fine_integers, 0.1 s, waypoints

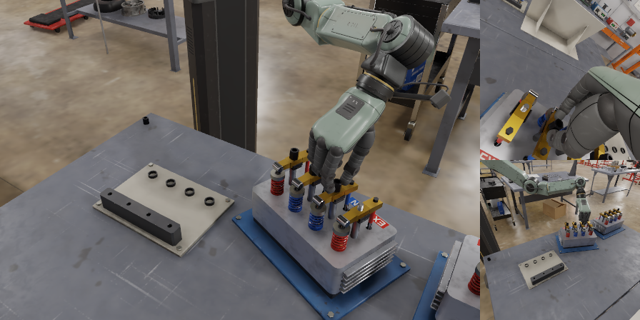R 775 -241 197, -1 -3 -100, 7 -100 3, 9, tips 20 36 148, 21 74 150, 8 54 84, -13 51 74. Base. Camera 1205 -687 703, -69 39 -61, 50 87 -1
77535,-24125,19729,31057,1087,-113,874,2011,3594,14781,2111,7400,14977,826,5356,8398,-1346,5060,7445,0,0,0

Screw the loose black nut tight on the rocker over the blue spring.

77522,-24112,19758,31045,1314,-25,636,811,3894,14781,3311,7100,14977,825,5348,8312,-1344,5059,7455,7,0,7
